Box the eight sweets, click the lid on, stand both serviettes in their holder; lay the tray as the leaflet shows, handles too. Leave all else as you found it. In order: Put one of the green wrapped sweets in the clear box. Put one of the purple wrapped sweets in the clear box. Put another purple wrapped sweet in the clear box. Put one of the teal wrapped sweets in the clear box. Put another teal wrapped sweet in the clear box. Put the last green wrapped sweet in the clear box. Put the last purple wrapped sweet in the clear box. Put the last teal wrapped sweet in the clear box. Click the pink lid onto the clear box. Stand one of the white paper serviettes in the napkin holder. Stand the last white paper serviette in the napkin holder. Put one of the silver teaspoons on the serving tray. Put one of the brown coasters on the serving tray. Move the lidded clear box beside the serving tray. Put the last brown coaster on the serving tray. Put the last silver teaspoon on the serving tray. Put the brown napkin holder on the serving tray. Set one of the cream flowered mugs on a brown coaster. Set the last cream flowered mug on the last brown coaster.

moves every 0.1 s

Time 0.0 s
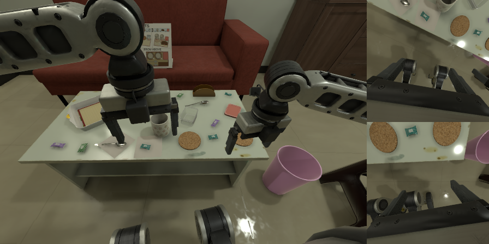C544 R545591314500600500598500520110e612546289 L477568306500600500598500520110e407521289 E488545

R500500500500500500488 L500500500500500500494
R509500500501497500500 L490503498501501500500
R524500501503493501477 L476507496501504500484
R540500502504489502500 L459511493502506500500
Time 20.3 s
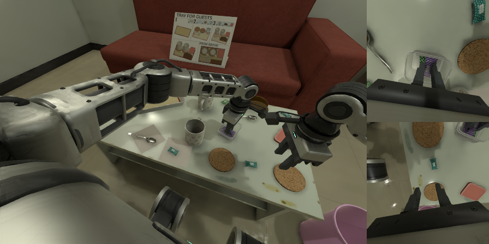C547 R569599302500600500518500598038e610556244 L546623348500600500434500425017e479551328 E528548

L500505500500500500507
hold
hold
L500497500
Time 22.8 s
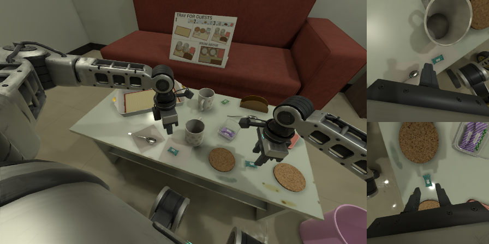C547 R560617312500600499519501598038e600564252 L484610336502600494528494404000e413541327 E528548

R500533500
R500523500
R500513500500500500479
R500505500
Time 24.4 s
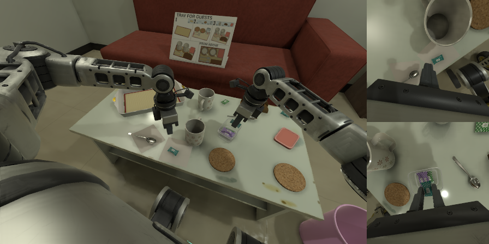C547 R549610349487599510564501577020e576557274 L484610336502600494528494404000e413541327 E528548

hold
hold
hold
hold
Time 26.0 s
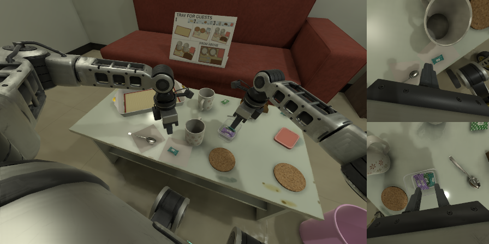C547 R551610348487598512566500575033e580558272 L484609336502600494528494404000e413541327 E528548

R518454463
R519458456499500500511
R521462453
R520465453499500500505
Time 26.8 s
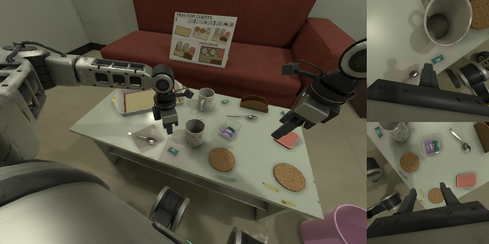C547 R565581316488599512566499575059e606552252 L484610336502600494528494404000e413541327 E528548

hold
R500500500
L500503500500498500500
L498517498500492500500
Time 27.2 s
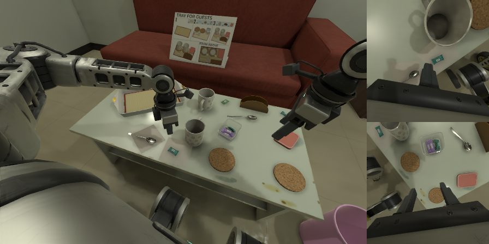C547 R565581316487599511566500575059e606552252 L484610336502600494529494405000e413541327 E528548

L496533497499487500500
L497538497499488500500
L498534497500491500500
L499523498
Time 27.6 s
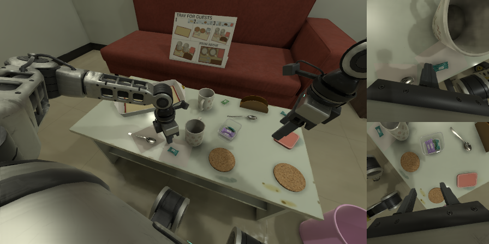C547 R565581316487599511566500575059e606552252 L483625334503600494545493411000e414547326 E528548

L500512499e503503501
L501505498e503499502
L502502496500500500510
L502502495500500500509
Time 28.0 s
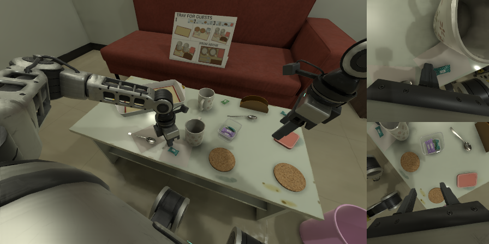C547 R565581316487599511566500575059e606552252 L483628334503600495546494411000e415547327 E528548

L501502496500500500506
L501502495499500500500
L501502495499500501508
L502502494
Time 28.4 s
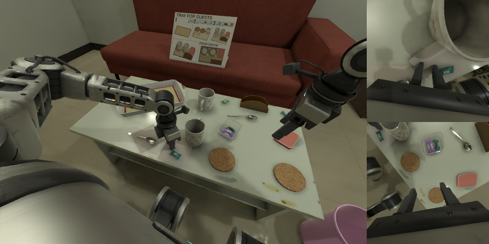C547 R565581316487599511566500575059e606552252 L484627332503600495546494411023e416547327 E528548

L501502495499500500507
hold
L499500498500501500500
L499487498501505498500
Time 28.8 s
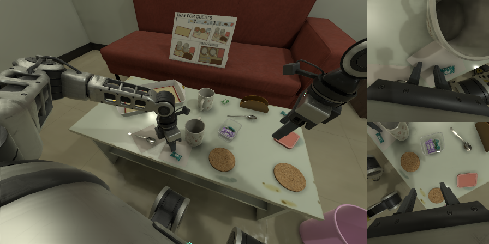C547 R565581316487599511566500575059e606552252 L485627331503600495546494411030e416548327 E528548

L499472498502512495503
L500469496504527489500
L500474493505540484503
L500480490504545482500
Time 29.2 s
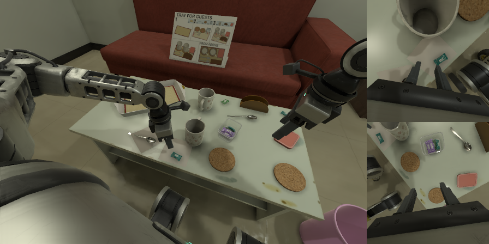C547 R565581316487599511566500575059e606551252 L485617330514599497517494402036e406542322 E528548

L501485488501544481500
L500489489498538483500
L499491491497531487500
L499495494498520492500
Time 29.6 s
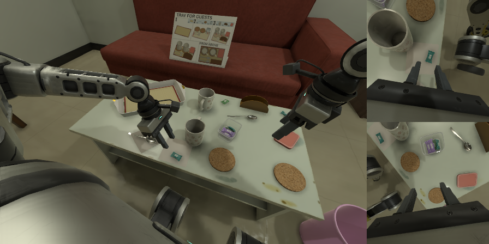C547 R565581316487599511566500575059e606552252 L485610324534592480452499412036e399540316 E528548

L500498498500508497503
hold
L500500500
hold
hold
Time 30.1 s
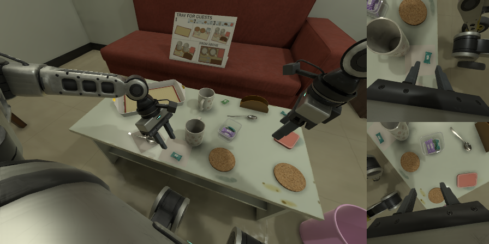C547 R565581316487599511566500575059e606551252 L485609324535591477446500416039e398540316 E528548

L506516495499497500500
L511531491499494500500e511510508
L513535491e513511510
L512530493500498500500e514510510
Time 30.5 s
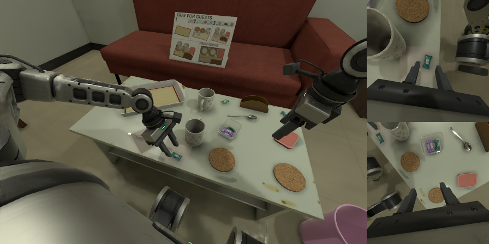C547 R565581316487599511566500575059e606552252 L488620321537591478450499413039e402544319 E528548

L508521495e510510506
L504511497e506506503
L502504500
hold
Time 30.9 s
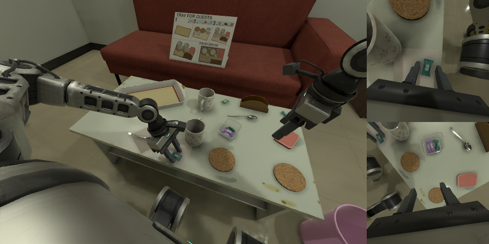C547 R565581316487599511566500575059e606552252 L491626320537591479451499413039e406547321 E528548

L500500500
L500500500500500500478
hold
hold
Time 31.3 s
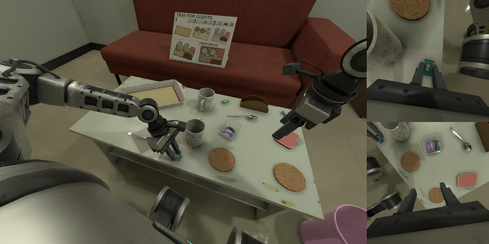C547 R565581316487599511566500575059e606552252 L491626320537591479451499413021e406547321 E528548

hold
L500497499
L500483499500500500494
L500471500
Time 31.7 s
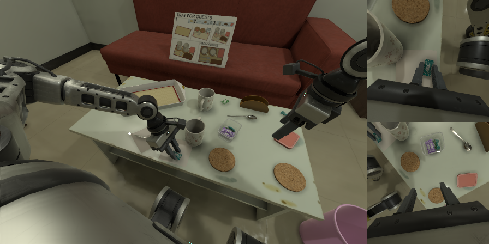C547 R565581316487599511566500575059e606552252 L491621319537591479451499413021e405545320 E528548

L500478501
L500492500
hold
hold
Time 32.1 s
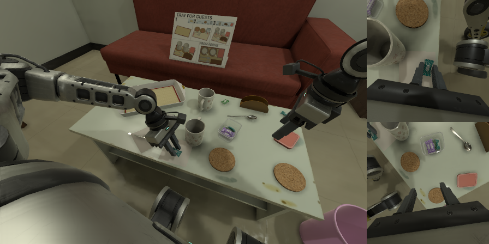C547 R565581316487599511566500575059e606552252 L491617319537591479451499413021e403544320 E528548

L501484501
L505466503501500500500
L518455508502502502500
L533455515502504504500
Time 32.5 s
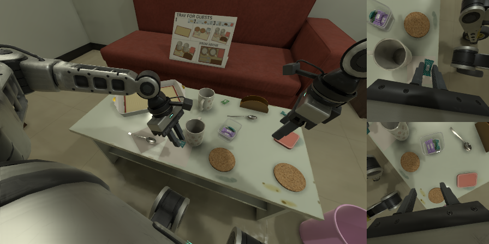C547 R565581316487599511566500575059e606552252 L496602322535592480449500414021e405541321 E528548

L547470522503506506500e553492533
L556489526504507507500e567494533
L560502528505507507500e574498526
L561508529506506506500e574502516
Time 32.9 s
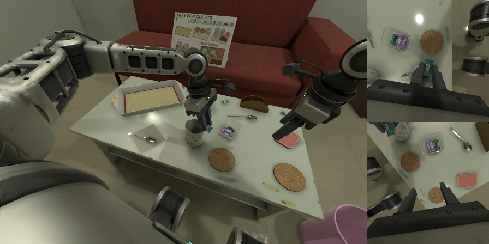C547 R565581316487599511566500575059e606552252 L521598334523596482441499419021e433538335 E528548

L560514529507506506500e575504507
L557519527506506506500e574505499
L542526521505505504500
L526527514504503502500
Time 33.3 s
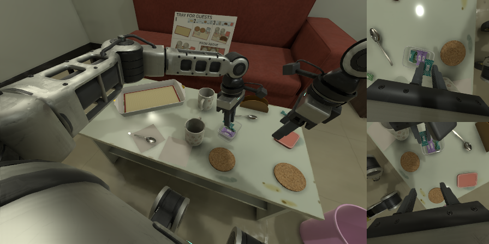C547 R565581316487599511566500575059e606551252 L542606344514598488434500424021e463541335 E528548

L512519507
hold
hold
L499501501
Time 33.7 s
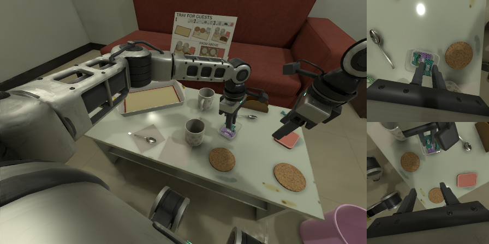C547 R565581316487599511566500575059e606551252 L544609345513598489434500425021e468543334 E528548

L499503501
L499515501
L498527502
L498528501
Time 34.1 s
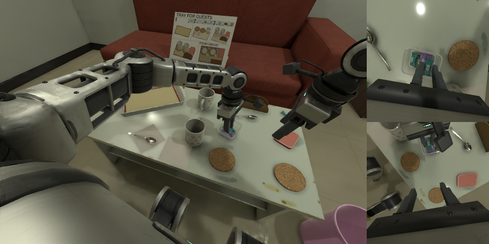C547 R565581316487599511566500575059e606551252 L544616345513598489434500425021e468546333 E528548

L499520500500501500510
L500510500500501500506
L500503500500500500500
hold
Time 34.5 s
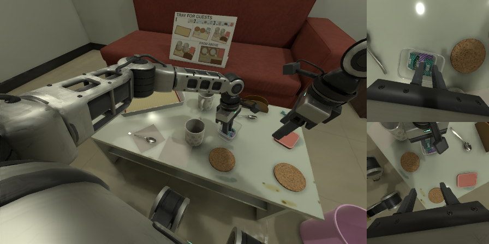C547 R565581316487599511566500575059e606551252 L543621345513598488434500425021e469549332 E528548

hold
hold
L500497501
L498484502
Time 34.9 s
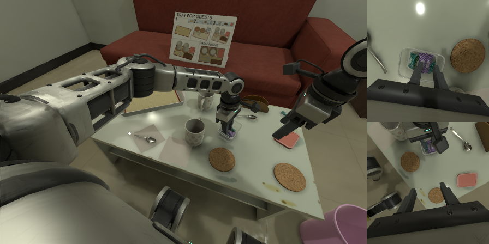C547 R565581316487599511566500575059e606551252 L543621345513598488434500425027e469549332 E528548

L494469504500499500500e490482506
L482458506500495500500e479474510
L469455508500491501503
L453464509500485501500
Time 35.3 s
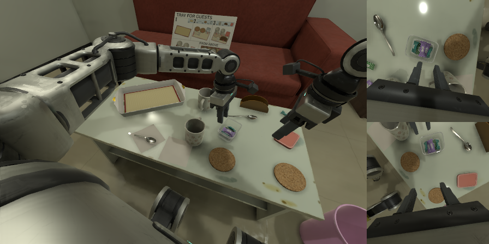C547 R565581316487599511566500575059e606551252 L533602348514599491442501419030e459539336 E528548

L442478508500479502500
L437491507500477502500
L436497507500476502500e440492491
L434500507500475502500
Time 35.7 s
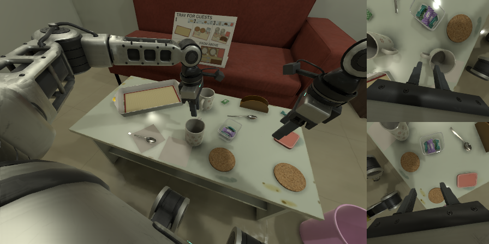C547 R565581316487599511566500575059e606552252 L505598352514599497474500403030e432535335 E528548

L434500506500475502503
L435501506500476503500
L435501507499476503500
L435500507499476502500
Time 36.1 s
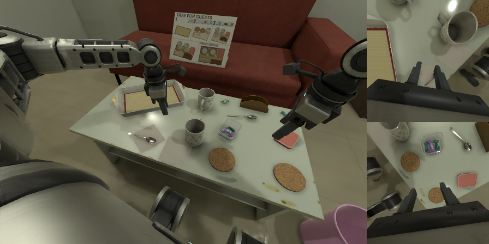C547 R565581316487599511566500575059e606552252 L476598355511599501512500401033e408534324 E528548

L435500506499476502503
L435500506499476503500
L435500506499476503500
L435500507499476502500
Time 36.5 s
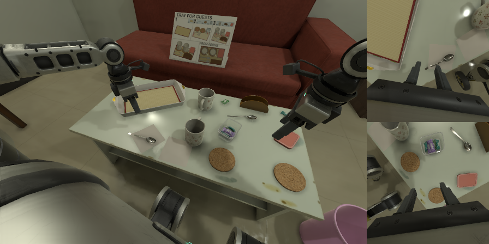C547 R565581316487599511566500575059e606552252 L447598357507600504547500412036e392534309 E528548

L435500507499476502500
L435500506499475502500
L435500506499475502504
L435500506499476502500
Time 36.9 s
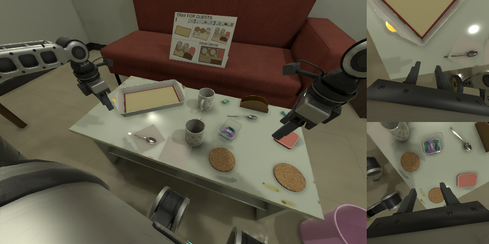C547 R565581316487599511566500575059e606552252 L418598360504600504577500436040e383532296 E528548

Re500500500 L435500505498476501503e492502482
L435500505498476501500
L435500506499476501500
L435500506498476502500
